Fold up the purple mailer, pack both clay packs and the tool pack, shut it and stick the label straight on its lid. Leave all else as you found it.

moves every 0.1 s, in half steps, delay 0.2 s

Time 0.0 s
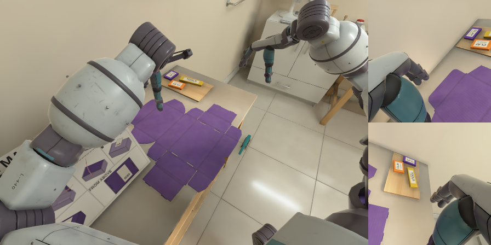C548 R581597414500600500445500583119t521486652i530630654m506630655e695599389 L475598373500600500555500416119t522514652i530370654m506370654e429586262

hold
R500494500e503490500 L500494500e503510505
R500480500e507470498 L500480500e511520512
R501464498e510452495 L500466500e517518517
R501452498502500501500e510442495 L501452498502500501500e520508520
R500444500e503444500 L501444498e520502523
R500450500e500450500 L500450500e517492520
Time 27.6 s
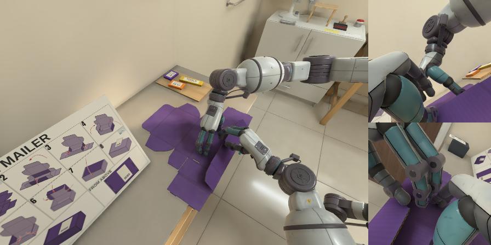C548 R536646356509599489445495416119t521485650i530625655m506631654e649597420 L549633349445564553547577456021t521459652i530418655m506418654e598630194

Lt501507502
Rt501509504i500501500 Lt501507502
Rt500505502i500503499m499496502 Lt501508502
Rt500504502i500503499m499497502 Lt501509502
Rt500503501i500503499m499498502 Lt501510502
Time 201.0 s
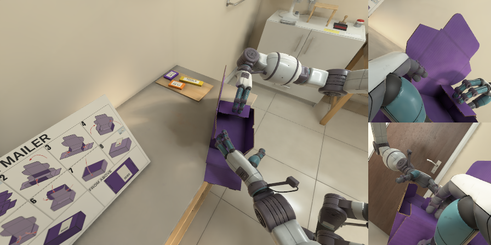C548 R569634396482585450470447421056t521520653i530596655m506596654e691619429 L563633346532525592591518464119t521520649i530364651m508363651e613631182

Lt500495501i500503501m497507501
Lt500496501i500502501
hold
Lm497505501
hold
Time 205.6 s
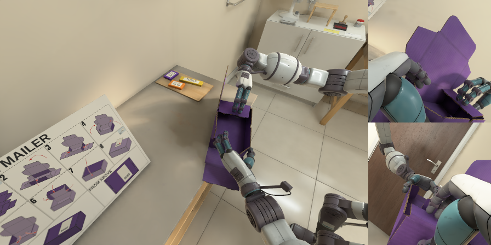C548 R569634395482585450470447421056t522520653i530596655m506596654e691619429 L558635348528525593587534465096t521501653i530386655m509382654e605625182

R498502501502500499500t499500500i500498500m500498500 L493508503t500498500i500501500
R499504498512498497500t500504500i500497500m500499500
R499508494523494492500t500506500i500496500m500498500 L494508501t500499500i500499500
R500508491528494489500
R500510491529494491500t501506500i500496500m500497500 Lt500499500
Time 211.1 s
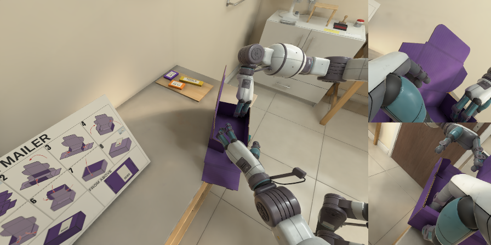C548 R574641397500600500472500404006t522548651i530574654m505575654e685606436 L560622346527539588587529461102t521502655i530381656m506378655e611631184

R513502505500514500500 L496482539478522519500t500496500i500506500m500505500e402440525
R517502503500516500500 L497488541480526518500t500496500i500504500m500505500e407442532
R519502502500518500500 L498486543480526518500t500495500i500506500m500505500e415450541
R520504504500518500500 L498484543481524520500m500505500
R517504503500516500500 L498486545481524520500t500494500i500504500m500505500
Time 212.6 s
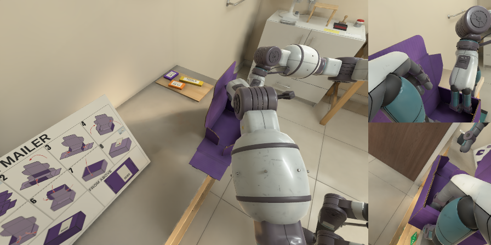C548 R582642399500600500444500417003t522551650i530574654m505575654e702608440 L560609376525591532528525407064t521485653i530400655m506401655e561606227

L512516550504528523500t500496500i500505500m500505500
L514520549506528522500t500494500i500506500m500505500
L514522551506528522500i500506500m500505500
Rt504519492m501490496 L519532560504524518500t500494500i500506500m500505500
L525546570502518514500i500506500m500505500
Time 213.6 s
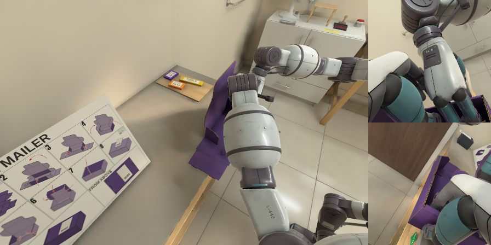C548 R582642399500600500444500417003t522551650i530574654m506575654e702608440 L567623403508595530478531407035t522471653i529416655m506416655e561611255

L497504497t500498500m500499500
L489512490i500498500
L488520488m500500501
L492526493
L499526498e503504492
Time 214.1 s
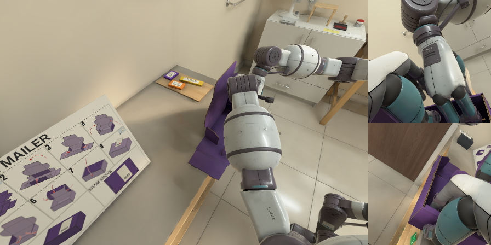C548 R583642399500600500444500417003t522551650i530574654m506575654e702608440 L567624402507595530478531407031t522468653i530416655m506416654e561611254

L500520500
L500514500
R502506499 L500518500
R500508500 L501520502m500499500
R500510500 L501522502i500501500
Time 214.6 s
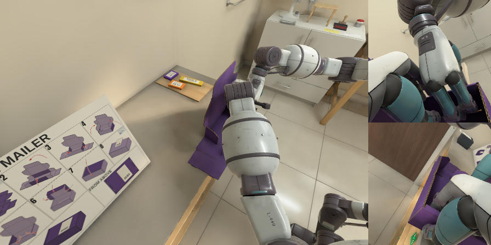C548 R583642399500600500444500417003t522550650i530574654m506575654e702608440 L566629401507595530478531408031t522468653i530416654m506417654e562612252

L501528502m500497501
R500512500 L501532502
L500534500i500502500m500496502
Lm500496503
L501534502i500504500
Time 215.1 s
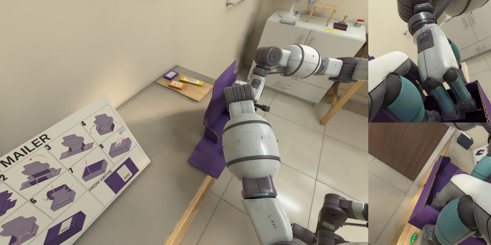C548 R583642399500600500444500417003t522550650i530574654m506575654e702608440 L566630401507594532478533408031t522468653i530415654m506418653e563614251

Ri500481492 Lm500496503
Li500505500m500496503
Lm500496504
Li500506500m500495504
Rt503515494i499484493m500492496 L501528502
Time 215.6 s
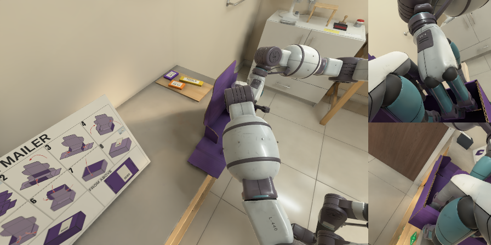C548 R583642399500600500444500417003t522550650i530573654m506575654e702608440 L566630401507594533478534409032t522468653i530414655m506417653e563614251

Rt503513495i499486494m500493497 L502518504i500507499
Rt503511496i499487495m500494497 L502508505
Rt503509497i499489496m501495498 L502498505
L502490505i499507499m500493502
Rt502508498i499490497m500496499 L502486505
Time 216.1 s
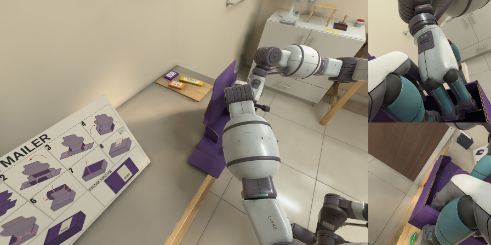C548 R582642399500600500444500417004t522549650i530573654m506574654e702608440 L566630401507594532478533408031t522468653i530415655m506418655e563614251

Li500501499
Rt501508498m500497499 L501506502i500496500m500501499
L501516502m500504498
Ri500491497 L501516502i500496501m500504498
Rt502507498 L500518500m500504499
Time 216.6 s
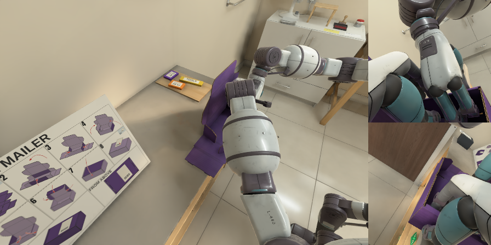C548 R582642398500600500444500417004t523549651i529573654m506574654e702608440 L566628402507595530478531408032t522468653i530420654m506412657e562612253

R501512502 L498524501m500505499
L497528499
R501512502 L497534499m500506500
R501512502 L497538499
R501512502 L498542501m500507500
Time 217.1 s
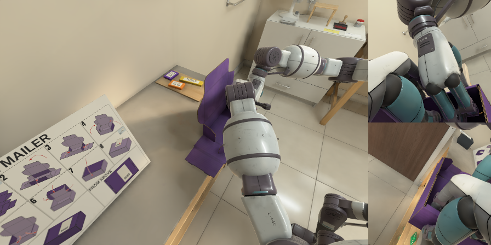C548 R582642398500600500444500417005t523549651i529573654m506574654e702608440 L566629402507594532478533408033t522468653i530416655m506413654e563614253

L498544501
Lm500508501
hold
hold
Rt501504499i500495499m500499500 Lm501508502
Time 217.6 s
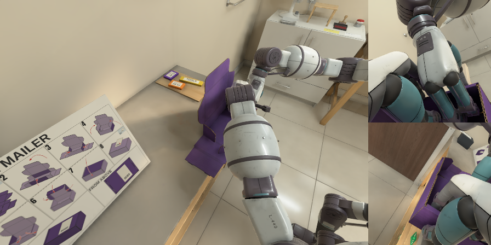C548 R583643398500600500444500417005t523548651i529573654m506574654e702608440 L566630402506594534477535409032t522468653i530416655m506414653e564615252

Rt500501500i500499500m500499500 Lm501509503
Rt500499500i500501500m500501500
Lm500509502
Rt500499500i500501500m500501500 L499544498
Rt500499500m500501500 Lm500509501
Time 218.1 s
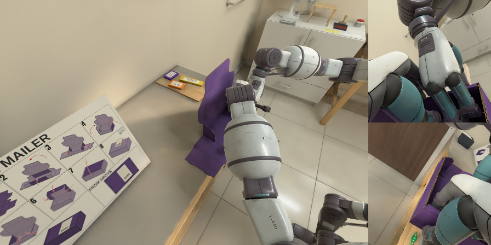C548 R583643398500600500444500417007t522547651i529575654m506575654e702609439 L566629402506594535477535409032t522468653i530416655m506415655e564615252

Rt500494500i500505500m500505500
Rt500491501i500507500m500507500
Rt499491501i500508499
Rt499493501i501503500m500502500 Lm501509500
Ri501500500
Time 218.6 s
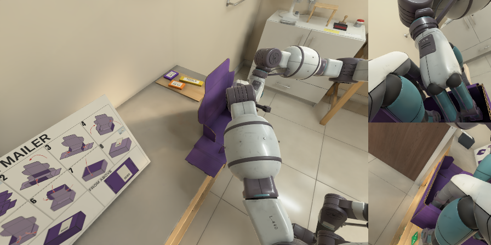C548 R583644398500600500444500417020t522540652i529581654m506581654e702609439 L566629402506593535477535409032t522468653i530416655m506415655e564615252

Rt500497501
Lm500510500
hold
Lm500510499
hold
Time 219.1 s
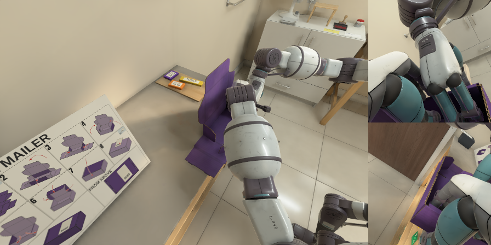C548 R583643398500600500444500417028t521534653i530582654m506582654e702609439 L566629402506593535477535409032t522468653i530416655m505415655e564615252

L497538499m501510499
L497526497
L496512495
R496498502 L496500495
R498496501 L496490495
R500494500 L498480495m500506498
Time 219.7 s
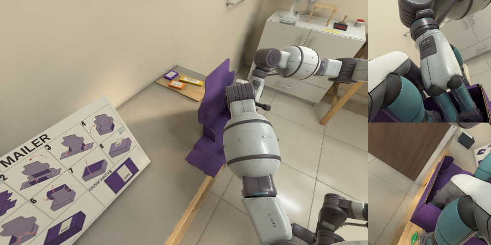C548 R583644399500600500444500417028t521534653i530582654m506582654e702609439 L566629402507594533477533408031t522468653i530416655m506416656e563614252

L498474496m500495500
Lm499492500
hold
Lm500496500
hold
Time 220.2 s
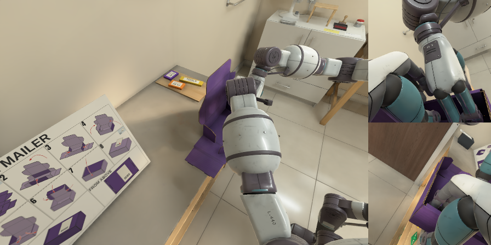C548 R583643399500600500444500417028t521534653i530582654m506582654e702608440 L566625401507595530478531408030t522468653i530416655m506419654e561611253

hold
hold
R502502499
hold
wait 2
L486476465499492494500t500499500i500501500m500501500e490486465
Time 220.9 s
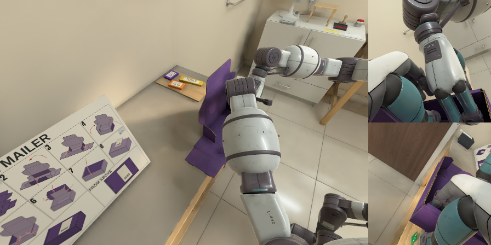C548 R583643399500600500444500417028t521534653i530582654m506582654e702608440 L566625401507595530478531407031t522468653i530416655m506416654e561611253

L471456432498482486500t500498500i500502500e488478431
L465454424498476481500t500497499
L472470434496474477500t500494499i500504499m500501500
L472484444497472475500t500501500i500501500m500499500
L474492453498472477500t500499500i500502500m500501500
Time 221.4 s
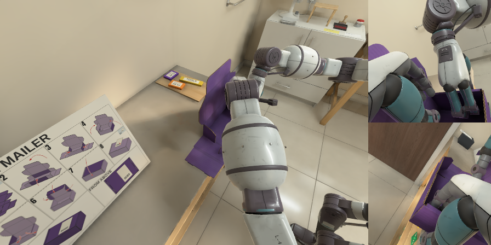C548 R583643398500600500444500417028t521534653i530582654m506582654e702608440 L560617388513594530494531405027t522465653i530418655m506417654e560608242

L476496452498472477500t499502500i500500501
L476494452497472475500t500502500i500501500m499500500
L476494452497474475500t500498500i500503499m500501500
R500492500t500498500i500502501m500502501 L476494452498474477500t500500501i500501499
R500456500t500494500i500506501m500506501 L476496452498472477500
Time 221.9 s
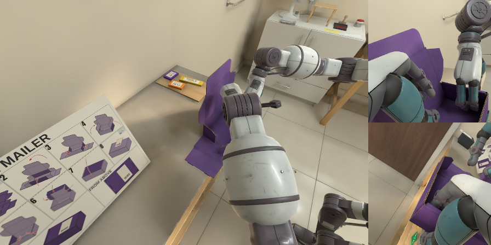C548 R583643399500600500444500417028t521534653i530582654m506582654e702608440 L554614375526590534527527407026t521466653i530420655m506418654e562608226

R497418499t500492500i500507500m500508500 L473498451499472474500t500498500i500502500
R487412495502500504500 L463508449502474475500t500498500i500500501e518490443
R472430486502500505500 L452522447504474474500t500496500i500501501m500504501e522494442
R442460474505502511500 L443532447505474473500m500504500e525500444
R421494466508502514500t500499500i500501500 L438538447507476473500i500502500m499500500e527502448
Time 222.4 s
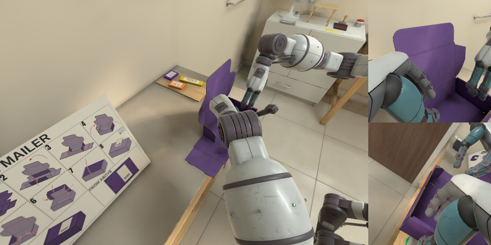C548 R581627398498600501444500417043t521526653i530589654m506590654e699604442 L546614361537583542554517418022t522463653i530422655m506419654e566606211

R426528468508502514500t500496500i500504500m500504500 L436538448510476473500t500494498i500505498m500501499
R446554474505502511500t500494500i500506500m500505500 L437540449508476474500t500498500i500502500m500502500
R470580483 L439552468505478473500t500499500i500501500m500501500
R486592489m500502500e509534481 L440564488505480472500t500497500i500502500m500501500
R496580495501500502500t500499500 L438576509502482471500t499500500i500501500m500502500
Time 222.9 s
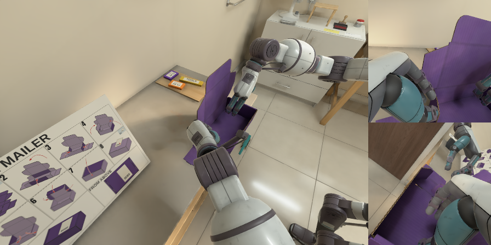C548 R565629391489599506443499418050t521523653i530593654m506593654e687606437 L531623349545570556573507432013t522458653i529426654m506422654e573606198

R499552498 L447576524500486471500t500501500m500500501
R500538500 L488550552503490479500i500498500m500499500
R502534499 L531518574508494490500t500502500i500498500m500499500
R503534501t500501500 L548504575514496492500t500502500i500497500
Ri500501501 L543508564518498487500t500502500e519540531
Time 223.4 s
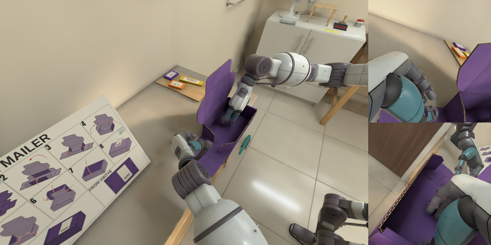C548 R563645389487599506443498418055t521519653i530595654m506595654e688612433 L520639355553554565581489443014t521459653i529426654m506423655e575616207

L535510557522496486500e524542529
Rt502502500 L534510555522496486500e528548533
L536510560520498486500m500501500e528548542
R502534504t503504500 L529508559517498488500
Ri501502501 L516504539510498493500
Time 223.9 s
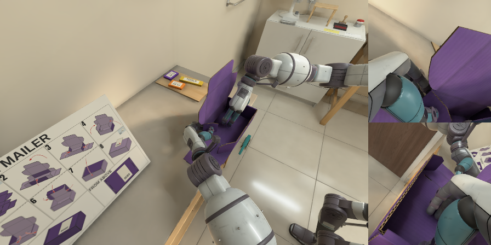C548 R563645389487599506443498418056t520518653i529594654m506595654e688612433 L532639372556535575582490443019t521461653i529422655m506421655e581627217

Ri501502501
Rt503504501i501503501 Lt501500501
Rt504504501
hold
L492504497
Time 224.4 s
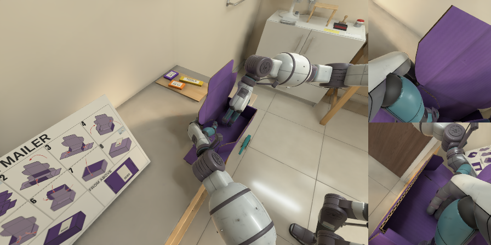C548 R563645389487599506443498418055t520520653i529595655m506595654e689612433 L535639378557528577582490443018t521462654i529423655m506423654e584633223

Rt504503500 L476500467491502504500
L459498435481502511500t500499499
L451494428475504518500
Rt504503500i501502501 L458496433472504521500t500499499
L486494425481502522500
Rt505503500 L515494414495502522500e515458403
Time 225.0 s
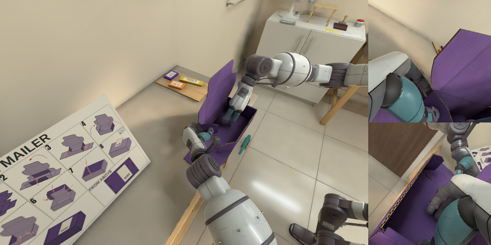C548 R563645389487599506443498418055t521520653i530595655m506595654e689612433 L529639367555541573582490443019t522461653i529423655m506420656e580625215

L530494407502502523500
L532492406502500523500
Ri501503500 L542498413501500517500
L553502423502502510500i500501500
Rt505504500 L563508431502502504500t500498499i500502499m500501499
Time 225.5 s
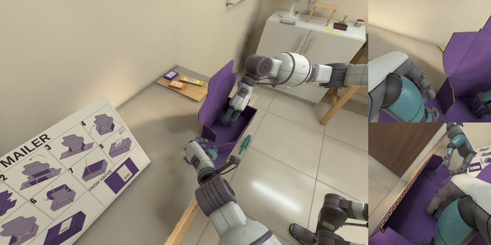C548 R563645389487599506443497418055t521520653i530595655m506595654e689612433 L532637343544557569582504444017t522461653i529423655m506423655e583612190

L572512436t499500500i500501500m500501500
L575512437
L573510449e522422437
L565508499e510474478
L554506550e512554521
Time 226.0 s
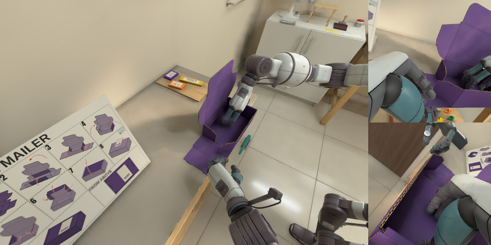C548 R563645389487599507443498418055t521520653i530596654m506595654e688612433 L547638325541559569582509444016t522460653i529424654m506424654e594596167

Ri500502501 L516502568503502497500e503582545
L475498560505502496500e486562551
L457498555e478548554
L462500557501500497500e482550557
L485500559505500496500e491554552
